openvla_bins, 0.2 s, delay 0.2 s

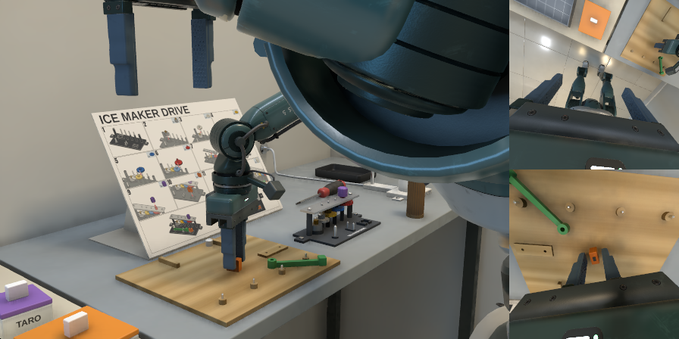R -35 152 932, 1 98 21, -39 20 -90, 28. L -89 -92 557, 1 98 21, 51 -19 84, 110. Base. Camera 1226, -1 -98 -21

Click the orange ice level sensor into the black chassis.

128 128 128 128 128 128 0 128 128 128 128 128 128 255 128 128 128
